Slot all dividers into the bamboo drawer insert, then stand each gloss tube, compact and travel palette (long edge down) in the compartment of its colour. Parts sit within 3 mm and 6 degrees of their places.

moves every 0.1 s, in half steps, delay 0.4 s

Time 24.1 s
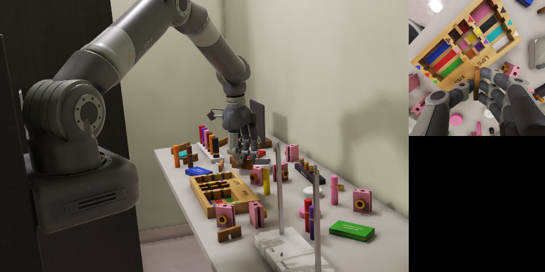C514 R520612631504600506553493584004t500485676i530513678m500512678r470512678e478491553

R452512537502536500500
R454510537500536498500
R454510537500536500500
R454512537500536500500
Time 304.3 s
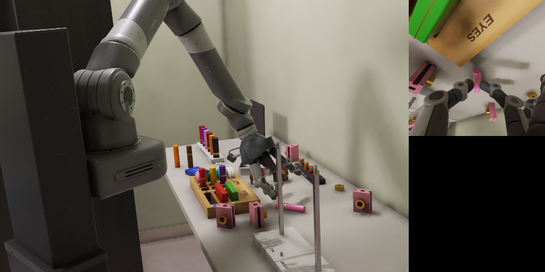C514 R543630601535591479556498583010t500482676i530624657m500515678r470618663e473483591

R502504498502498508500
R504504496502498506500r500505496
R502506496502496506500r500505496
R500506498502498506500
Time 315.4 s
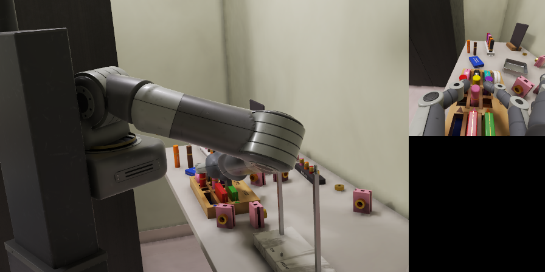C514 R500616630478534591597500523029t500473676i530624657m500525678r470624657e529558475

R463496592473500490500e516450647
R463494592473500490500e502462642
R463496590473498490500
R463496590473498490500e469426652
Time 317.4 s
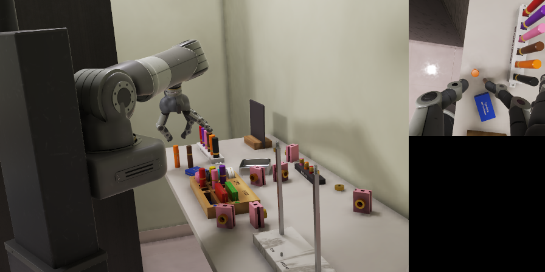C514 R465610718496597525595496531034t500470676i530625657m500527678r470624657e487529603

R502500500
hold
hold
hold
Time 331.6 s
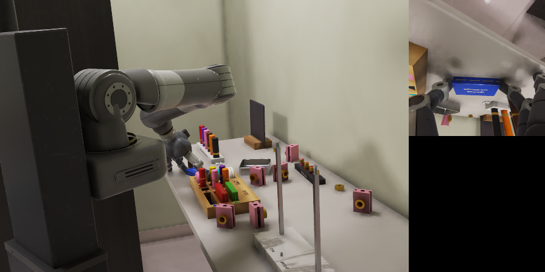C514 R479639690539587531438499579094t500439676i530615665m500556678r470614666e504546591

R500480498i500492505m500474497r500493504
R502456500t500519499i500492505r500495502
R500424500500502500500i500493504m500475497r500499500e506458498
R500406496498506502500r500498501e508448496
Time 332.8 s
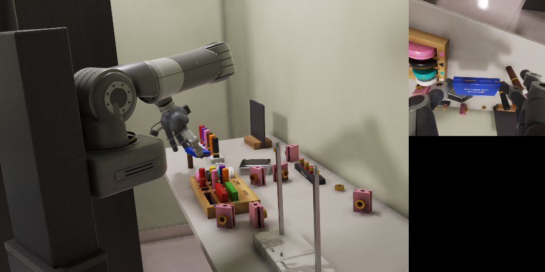C514 R480616687537591519457498590094t500440676i530597675m500557678r470596676e505531591

R507490480497534516500
R507490480497534516500
R507490480499534514500
R507490480501534514500
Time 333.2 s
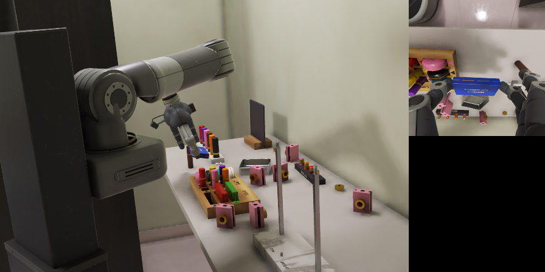C514 R481615682529595507484498599094t500440676i530595676m500557678r470594676e505529591

R507490478503534516500
R507492478503532516500e525498477
R507492478503532514500e525498475
R507492478503534514500e528496470
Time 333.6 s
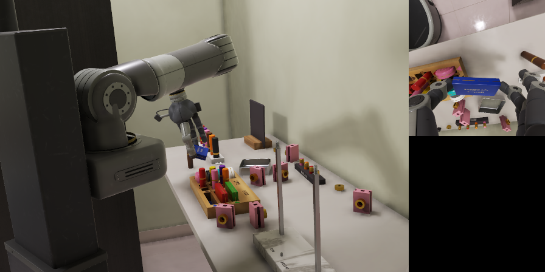C514 R482613677519598500511498599094t500440676i530595676m500557678r470594676e507526589

R507490478505534514500
R507490478507534514500
R505490478507534512500
R505490478507534512500
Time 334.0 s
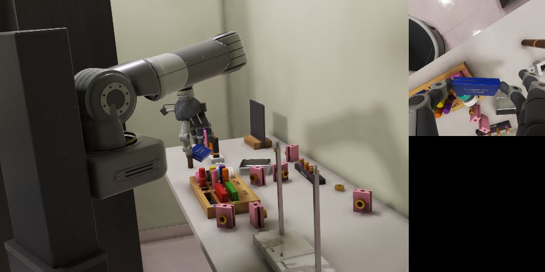C514 R484611673507600499536498593094t500440676i530595676m500557678r470594676e513525583

R507492476509534513500
R507492476511534513500
R507490476511532511500e531496450
R505490478509532511500
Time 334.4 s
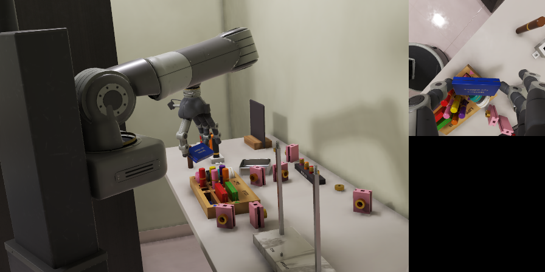C514 R485609668498600504560498580094t500440676i530595676m500557678r470594676e519522575

R505492478512534509500
R505492476512534509500
R505492474514532509500
R505492476514532507500
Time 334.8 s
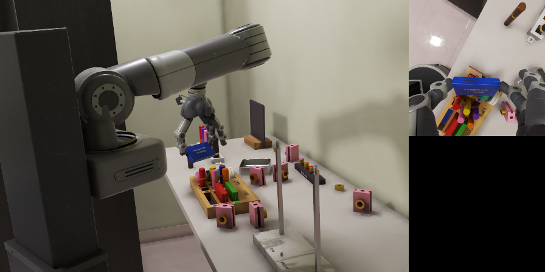C514 R486607664492599513577498564094t500440676i530595676m500557678r470594676e526520564

R503490478514534505500e513482455
R503492476514534505500e510482457
R503492476514534505500e506478460
R503492476514534503500e504474462
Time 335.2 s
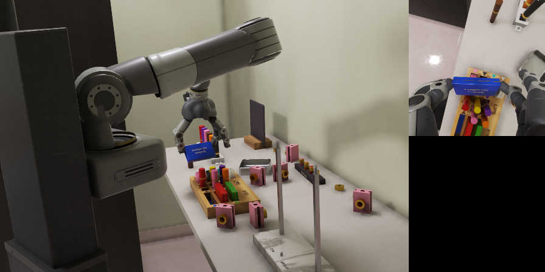C514 R487605658491596526592499538094t500440676i530594676m500557678r470594676e531517553

R503492476514532501500e500474470
R503490478516532501500e497472474
R501492476516534499500e497476480
R502492472514534499500e497482486
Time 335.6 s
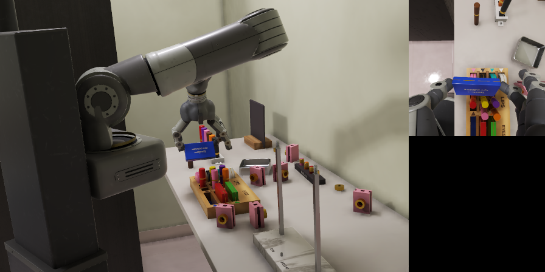C514 R488603653496592538599499512094t500440676i530594676m500557678r470594676e533512543

R502492472514534497500e496484492
R502492472514534497500e494486500
R502494470514536497500e492488508
R502492470512536495500e489484517
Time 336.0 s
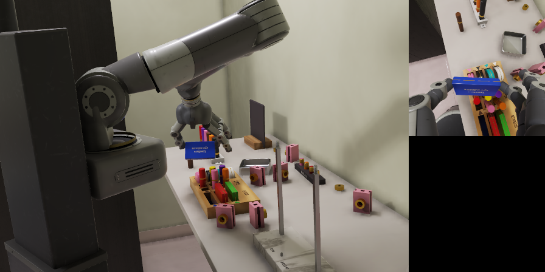C514 R489601649506588548599499489094t500440676i530594676m500557678r470594676e533506537

R500492468512534493500e484480527
R500492466512534493500e480480535
R500494464513536491500e475474547
R500494466511532491500e469472552
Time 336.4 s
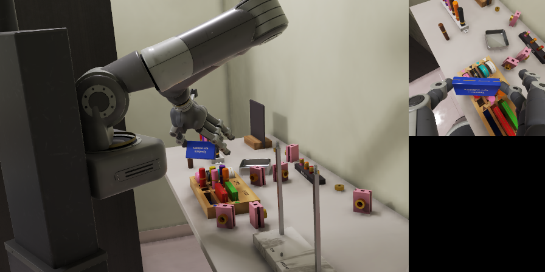C514 R490600642522582553593499463094t500440676i530594676m500557678r470594676e532503536

R499496480504520494500e480482535
Re491494516
hold
hold
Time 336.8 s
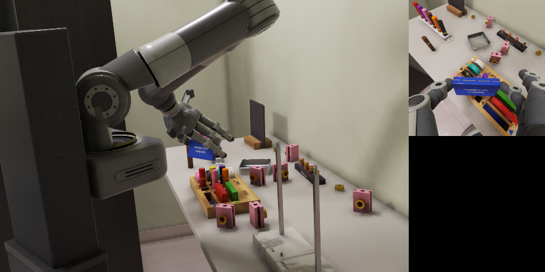C514 R490598635541574553580500440094t500440676i530594676m500557678r470594676e529498543

R499496482504516494500
R500494464509530490500
R496492458509534488500e448466567
R499492456509536486500e438466575
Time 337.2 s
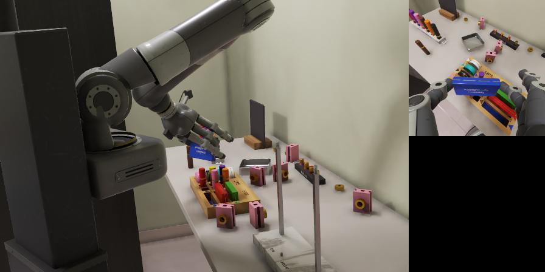C514 R491597632547572551574499433094t500440676i530594676m500557678r470594676e526496547

R501494456509536486500
R499498456507536486500
R498510458505534486500
R500524460503534486500e427506582
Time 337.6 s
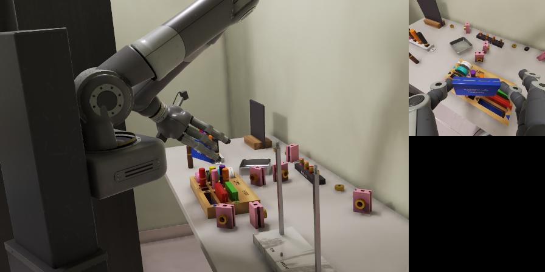C514 R491596626559567545561499421094t500440676i530594676m500557678r470594676e519491556

R502548466503530486500e437534587
R500570470503524488500e443558587
R499580480500516492500e462570572
R499578488500510496500e479572555
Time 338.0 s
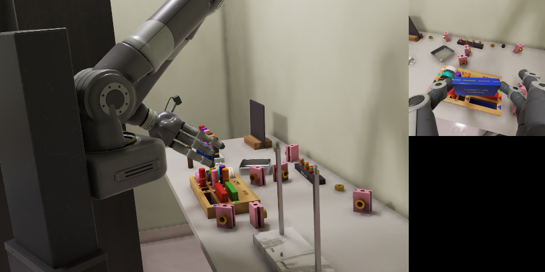C514 R491597615577556530536500407094t500440676i530594676m500557678r470594676e503484572

R500566492e490562537
R500550498e499546522
R498528498
hold
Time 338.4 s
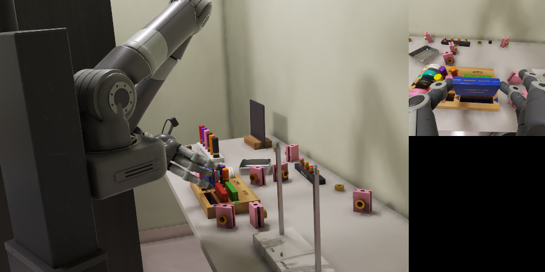C514 R491610609584550519522499402094t500440676i530594676m500557678r470594676e491496590

hold
hold
R502508500498502500500
R502516500
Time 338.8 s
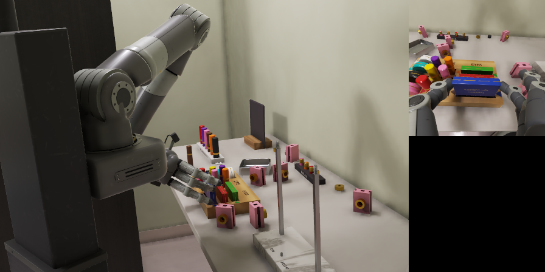C514 R491621609585549517520500402094t500440676i530594676m500557678r470594676e490506596

R502526500
R502532500e506534508
R500530500
R498524500
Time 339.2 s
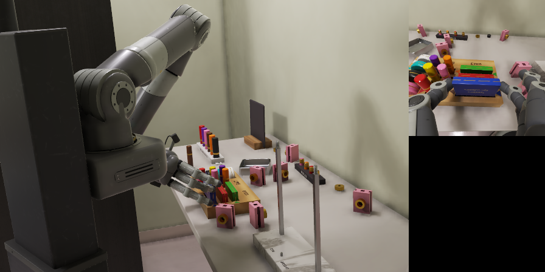C514 R491622608585550516519499402094t500440676i530594676m500557678r470594676e490507596

R498512500
hold
hold
hold
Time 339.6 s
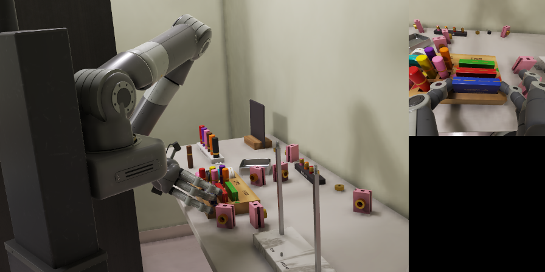C514 R492629608585550516519499402094t500440676i530594676m500557678r470594676e490513598

Rt500516500m500477498
Rt500505500m500492500
Rt500499500m500501500
Rt500498500m500502500
Rt500497500m500503500
Rt500496501m500503500
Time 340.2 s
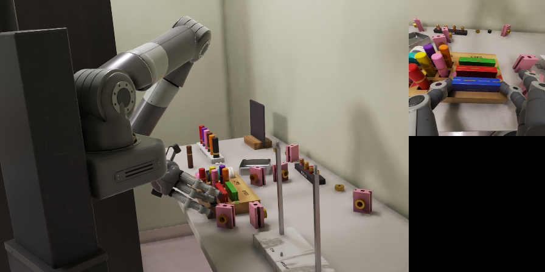C514 R492630608585550516519499402094t500439676i530594676m500557678r470594676e489515599

Rt500496501i500502499m500504500r500502499
Rt500495500i500509496m500506500r500509496
Rt500495500i500517491m500507500r500516492
Ri500517490r500521487
Rt500498500i500516489r500519488
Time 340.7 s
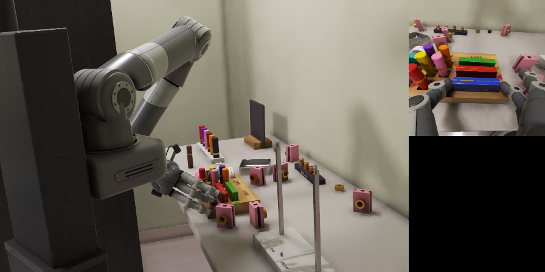C514 R492630608585550516519499402101t500436676i530594676m500560678r470594676e489515599

Ri500515489r500514490
Rt500499500i500511491r500509493
Ri500507494
R500496500t500496499i500503497m500504500r500504496
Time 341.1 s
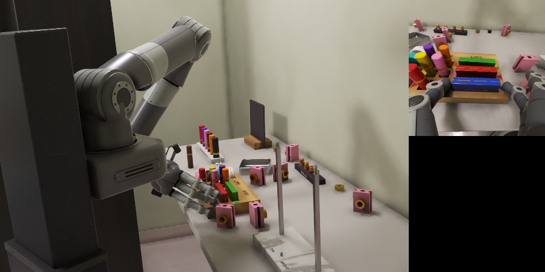C514 R492630608585550516519499402112t500431676i530608669m500567678r470608669e489515599

R500480500i500502498
R500458502t500504499m500495500e507462484
R499436512500496504500t500513500m500488500r500504497e520440467
R496424528500492506500i500501500m500488500e527428455
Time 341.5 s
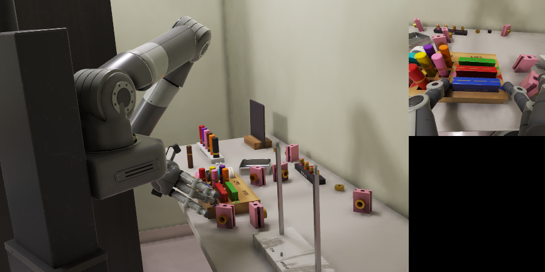C514 R492630608585550516519499402115t500429677i530622659m500568678r470621660e489515599

R493440552497484510500t500510500m500488500e541450450
R490464574495478516500m500488500e561480445
R491480586493474518500t500503500m500488500e569502446
R491488588493472518500t500505500m500488500e567516450
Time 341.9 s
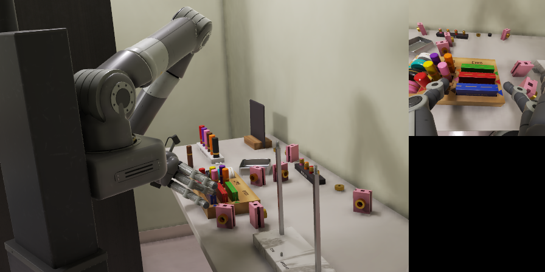C514 R491621610584551517520499402111t500431676i530624657m500565678r470621660e491506595

R489490590493472518500t500508500m500488500e563526454
R491490590491472518500t500509500m500488500e557530457
R491492590491472518500t500509500m500488500e550536463
R489492590491470518500t500511500m500488500
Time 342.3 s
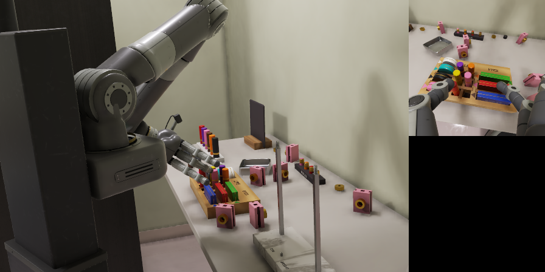C514 R489611625575560526535498406087t500440676i530625657m500551678r470625657e503500583

R489492590489470517500t500512500m500494500
R489492590489472515500t500512500m500495500e525540487
R489492590489472515500t500512500m500496500e516542497
R489492590487472515500t500512500e508542506
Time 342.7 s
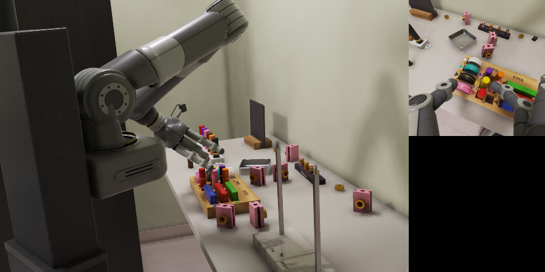C514 R486609644560572535553497415066t500448676i530625657m500537678r470625657e514506575

R489492590485472515500t500503499i500499500m500495499r500499501e499540516
R487494589485472513500t500507498i500497503m500486496r500495504e491542526
R487494591485472511500t500502500i500500499m500498500r500500499e480546537
R487494591485472511500t500508499i500497502m500492498r500497502
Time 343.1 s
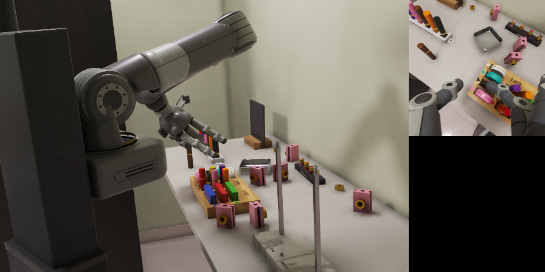C514 R484607664544581539570496429045t500461676i530625657m500530678r470625657e518513573

R489496590483472509500t500502501i500501499m500508502r500503497
R489496586483474509500i500505496
R488498577486476507500i500508493m500507502e441538557
R490498572488478505500i500504497
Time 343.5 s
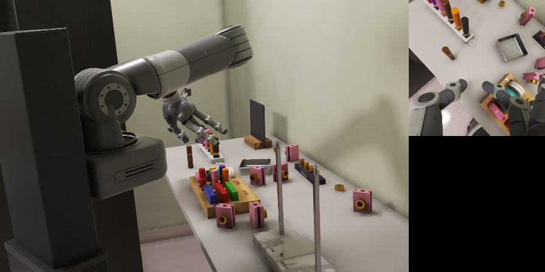C514 R481605684528589535584495446028t500468675i530624658m500520676r470621660e515522580

R490506564488482503500
R491526556490484501500
R491542548492486502500
R494548530496492502500
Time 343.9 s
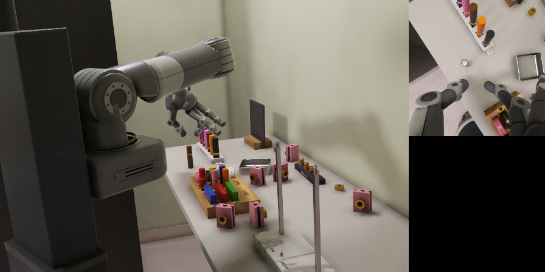C514 R478604703515595528593495464033t500470676i530624658m500526678r470624657e504529592

R495544514498496500500
R500528504
R500512500
hold
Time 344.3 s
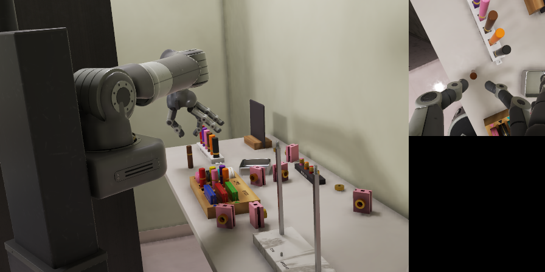C514 R477608716509597520597496477034t500470676i530624657m500527678r470624657e485536604

hold
R496514500
R494530498
R496534498
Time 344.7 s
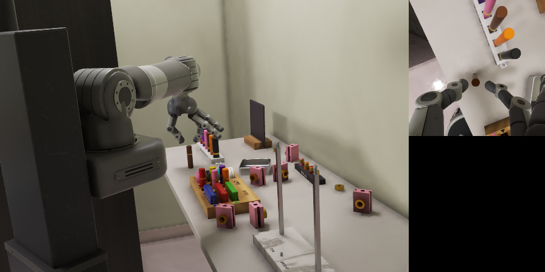C514 R476614717509598519598495479034t500470676i530625657m500527678r470624657e481539606

R500528500
R500518500
hold
hold
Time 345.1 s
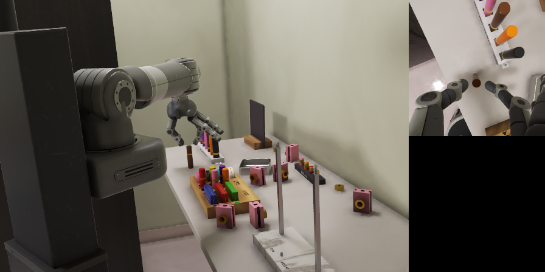C514 R475617717509598519598495479034t500470676i530625657m500527678r470624657e481541606

Rt500504500m500495500
Rt500512500m500488500
Rt500512500
Rt500503499i500499501m500496498r500500501
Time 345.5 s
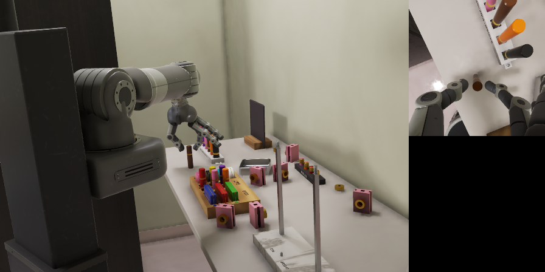C514 R475622717509598519598495479034t500470676i530625657m500527678r470624657e480543606

Rt500505498i500495504m500492497r500498502
Rt500508497i500493506m500486494r500493506
Rt500510497i500492506m500485495r500491507
Ri500492506m500487495r500491507
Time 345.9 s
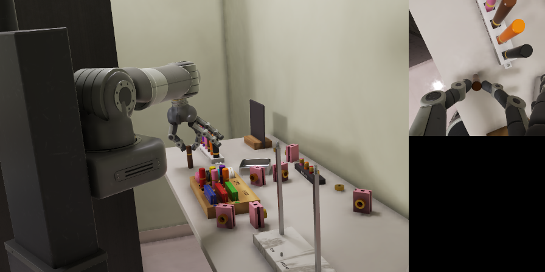C514 R475621717509598520598495479017t500478676i530625657m500519679r470624657e480543606

Ri500492506r500495504
Ri500492505m500486495r500497502
Ri500492505
R500496500i500492505r500499500
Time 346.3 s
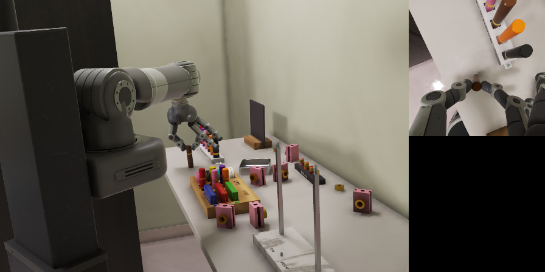C514 R475621717509598520598495479015t500479675i530617663m500518677r470613666e480543606

R500480498i500492505r500498501
R500460494i500492505r500496503
R503440476500502500500i500491504r500494503
R507432454500506500500i500493503r500496502e570460464
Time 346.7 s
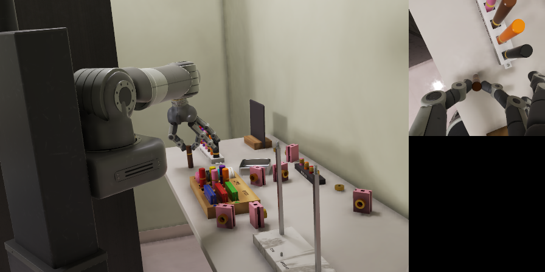C514 R475621717509598519598495479015t500479675i530608669m500518677r470608670e480543606

R514446431500508500500i500495502r500500499e587462451
R517466415500510502500r500497501e592468441
R517478407498512502500r500495502
R516482403496512502500r500493503
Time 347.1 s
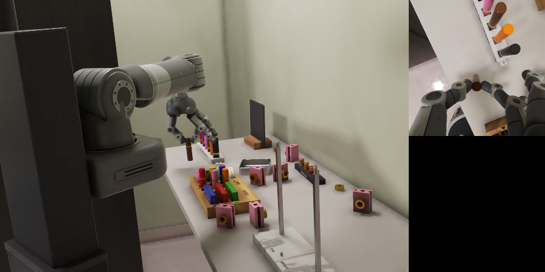C514 R476611714510598520597495478015t500479675i530598675m500518677r470603673e485538604

R516482403496512502500r500494503
R516482403498512500500e558464433
R518482401498512500500e552466433
R518482401496512502500e546462431
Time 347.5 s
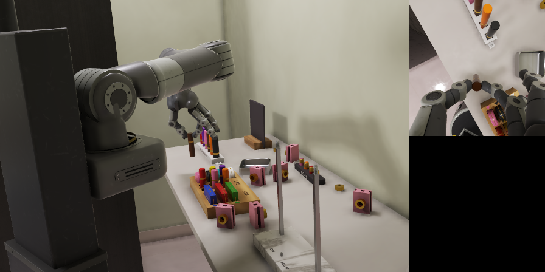C514 R479604695511597520595495470015t500479675i530595676m500518677r470600674e505530591

R516482403496512502500e540462430
R516482403498512502500e534460430
R516482403498512502500e530462428
R516482403496512500500e528466425
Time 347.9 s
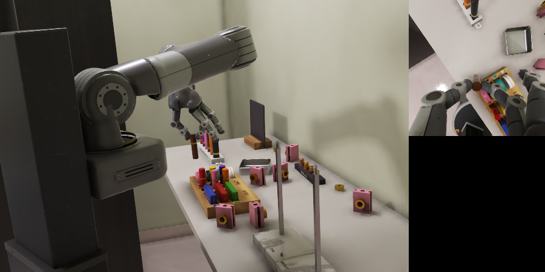C514 R482600676513597519592495462015t500479675i530595676m500518677r470595676e519521576

R518482403496512500500e522464425
R517486405498512502500e516462423
R513510419498510502500e516484437
R510536438498508500500e514510461
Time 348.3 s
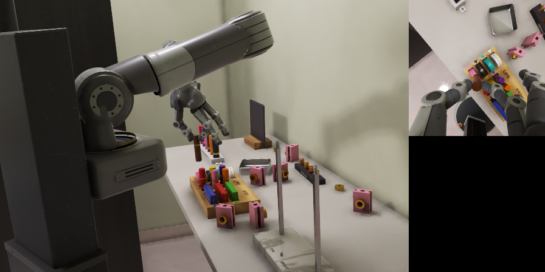C514 R486596654514597518589496454015t500479675i530595676m500518677r470595676e527513559

R506558468e513528487
R503566488498502500500e512538503
R500558498e507538512
R498544500
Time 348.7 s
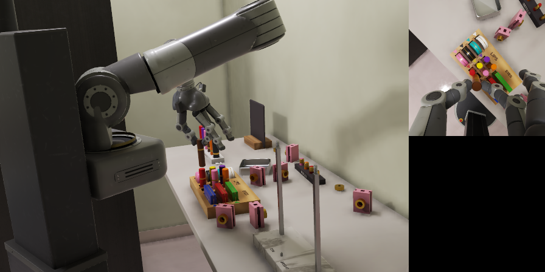C514 R490596632515597516584496446015t500479675i530595676m500518677r470595676e532507542

R498526500
R500508500
hold
hold
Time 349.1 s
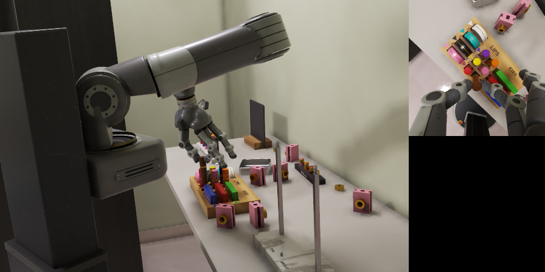C514 R490608629516598515583495445015t500479675i530595676m500518677r470595676e534514541

R502506500500500502500
R504516500502500504500
R504526500
R502532500e504526502
R498530500e502524506
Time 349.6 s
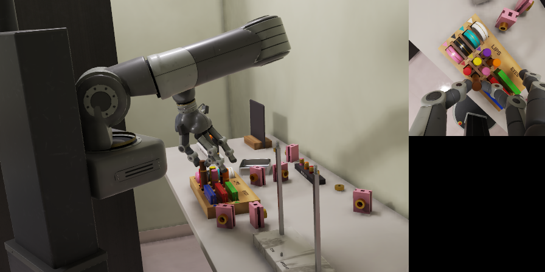C514 R490611629516598515583495445015t500479675i530595676m500518677r470595676e535516542

R500524500e502520504
R500512500e502510500
Re500504502
hold
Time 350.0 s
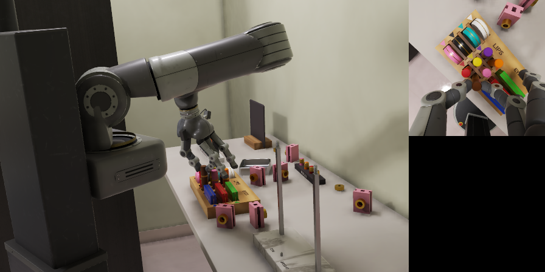C514 R491616629514598515583497445015t500479675i530595676m500518677r470595676e536521542

R500500500
Rt500507498m500490497
Rt500502499m500497499
Rt500499500m500501500
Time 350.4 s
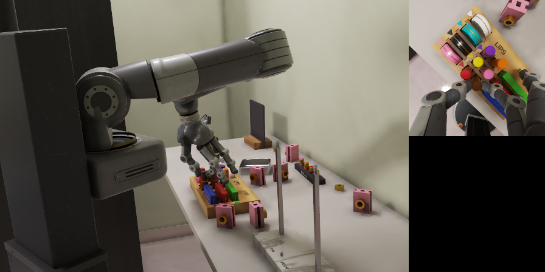C514 R491620629514598515583497444015t500479675i530595676m500518677r470595676e536523542

Rt500498500m500502500
Rt500496500m500503500
Rt500497500
hold
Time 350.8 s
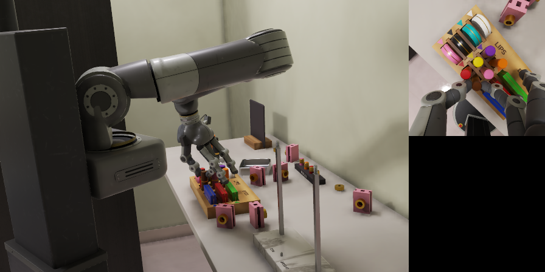C514 R491620629514598516583497444015t500479676i530595676m500518678r470595676e536523542

Ri500514493m500502500r500514492
Ri500517491r500519489
Ri500517490r500520488
Ri500516489m500501500r500518488
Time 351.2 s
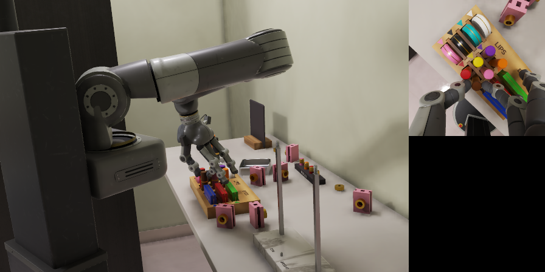C514 R491620629514598516583497444021t500476676i530595676m500521678r470595676e536523542

Rt500499500i500514490r500512491
Ri500511492r500508493
R500496500t500496500m500504500
R500480500t500488500i500502498m500513500r500502498
